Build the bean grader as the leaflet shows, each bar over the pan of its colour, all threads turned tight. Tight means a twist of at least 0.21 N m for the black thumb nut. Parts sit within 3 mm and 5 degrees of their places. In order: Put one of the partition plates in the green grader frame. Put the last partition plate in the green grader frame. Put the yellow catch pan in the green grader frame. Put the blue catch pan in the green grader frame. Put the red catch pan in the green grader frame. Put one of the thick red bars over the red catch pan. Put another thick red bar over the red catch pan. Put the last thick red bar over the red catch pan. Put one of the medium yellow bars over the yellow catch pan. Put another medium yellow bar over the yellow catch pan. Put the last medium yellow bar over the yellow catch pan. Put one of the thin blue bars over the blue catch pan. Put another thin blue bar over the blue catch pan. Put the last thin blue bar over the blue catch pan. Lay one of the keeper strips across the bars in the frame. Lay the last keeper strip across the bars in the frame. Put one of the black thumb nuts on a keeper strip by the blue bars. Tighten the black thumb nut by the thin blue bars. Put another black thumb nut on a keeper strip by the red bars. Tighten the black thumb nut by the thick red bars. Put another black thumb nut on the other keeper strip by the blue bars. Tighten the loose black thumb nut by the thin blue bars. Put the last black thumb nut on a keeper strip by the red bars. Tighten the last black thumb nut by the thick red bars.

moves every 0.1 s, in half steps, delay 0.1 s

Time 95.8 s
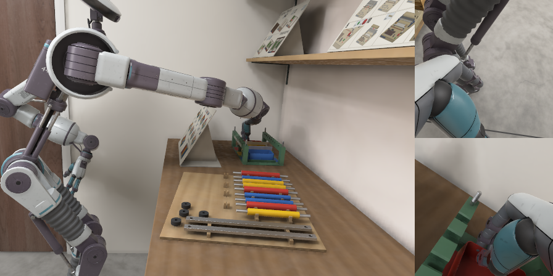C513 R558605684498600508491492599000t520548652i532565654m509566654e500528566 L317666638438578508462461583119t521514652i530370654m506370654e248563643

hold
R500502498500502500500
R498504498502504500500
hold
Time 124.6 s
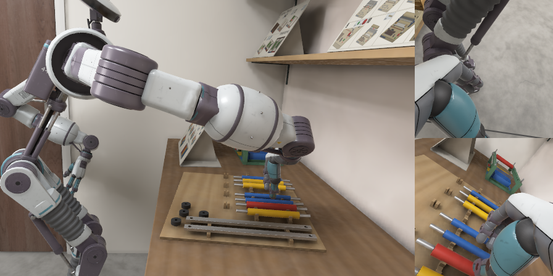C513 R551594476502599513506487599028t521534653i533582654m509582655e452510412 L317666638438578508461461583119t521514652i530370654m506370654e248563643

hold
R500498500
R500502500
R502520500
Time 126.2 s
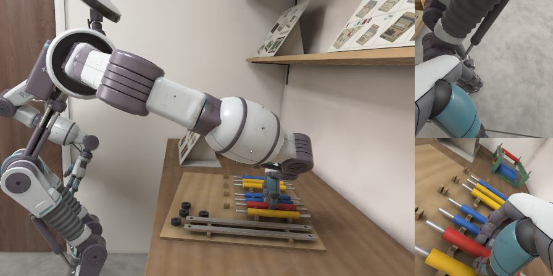C513 R551604475501599512506488599021t521537653i533578654m509578655e455513414 L317666638438578508462461583119t521514652i530370654m506370654e248563644

Rt500498500i500495500
Rt501502500i500499500m500497499
Rt501510498i499497498m500493498
Rt502517496i499494498m499490497
Rt502519494i499492497m499491496
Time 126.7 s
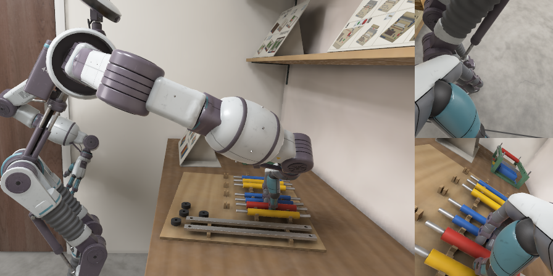C513 R551604475501599512506488599020t521536653i533577655m509576654e455513414 L317666638438578508462461583119t521514652i530370654m506370654e248563644

R500496500m499490497
R500476504t502518495i499491497m500490496
R503454512
R504442540502498498500
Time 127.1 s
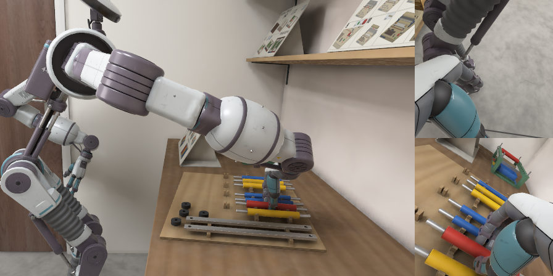C513 R551603476501599512505488599017t521538652i534576654m509576654e455512414 L317666638438578508462460583119t521514652i530370654m506370654e248563644

R504444570504498500500
R506456596506498500500
R509466608508498500500
R509474612508498500500
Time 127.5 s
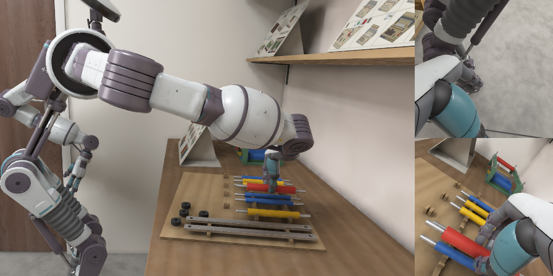C513 R552592488501599515504485599017t522538653i534576654m510576654e456512414 L317666638438578508462460583119t521514652i530370654m506370654e248563644

R509474612508498500500
R509474612508498500500
R507474612508498500500e544512533
R507476612508498500500e544510535
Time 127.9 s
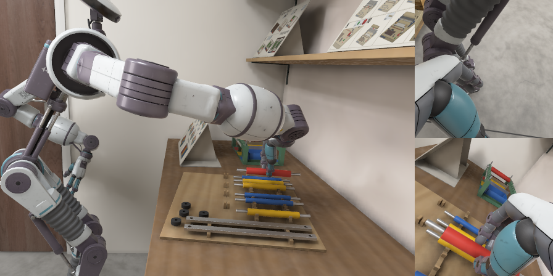C513 R554586512501598520503480598017t522538653i534576654m510576654e464516420 L317666638438578508462460583119t521514652i530370654m506370654e248563644

R507476612508498500500e546512539
R507478612508498500500
R509478612508498500500
R509478612508498500500
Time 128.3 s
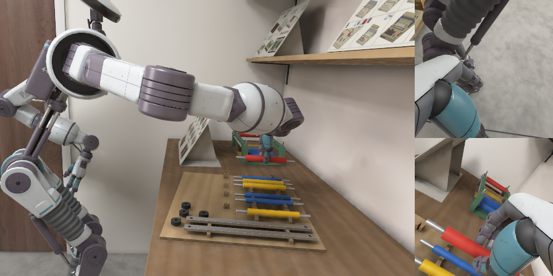C513 R556581536500597525501475597017t522538653i534576654m510576654e474518428 L317666638438578508462460583119t521514652i530370654m506370654e248563644

R507480612508498500500e549512553
R507480612508498500500e550510557
R509482612508498498500e548512559
R509484612506498498500e548516565
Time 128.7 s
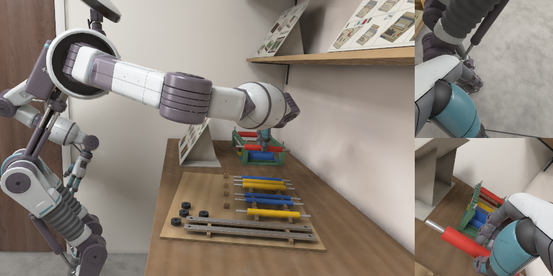C513 R558577559500596530500470596017t522538653i534576654m510575654e484521439 L317666638438578508462460583119t521514652i530370654m506370654e248563644

R507484614506498500500e546512567
R507484614508498500500e544510569
R509486614508498500500e543512574
R507490614508498500500e541514578
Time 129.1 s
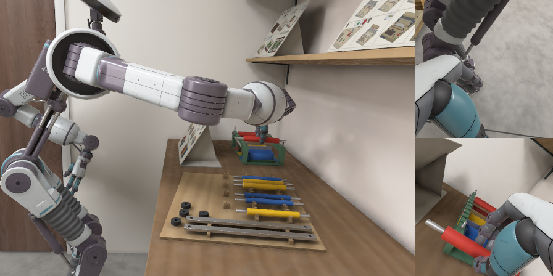C513 R559574583499594534498466594017t522538653i534576654m510575654e494524454 L317666638438578508462460583119t521514652i530370654m506370654e248563644

R509490614508498498500e539512582
R509494614508498498500e535514582
R507494614508498500500e531514586
R507498614508500500500e530516590
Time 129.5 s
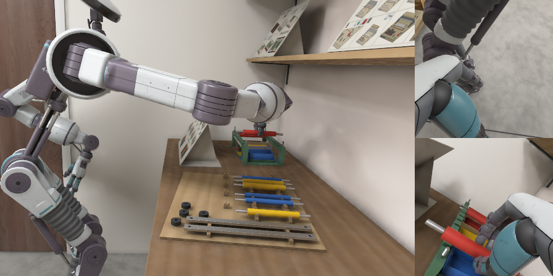C513 R561572607499592539496461592017t522538653i534576654m510575654e503527471 L317666638438578508462460583119t521514652i530370654m506370654e248563644

R509496614508500500500e526514593
R507502614506498500500i499493498e522518597
R509500614508498498500e518516599
R509500614508498498500e512516601
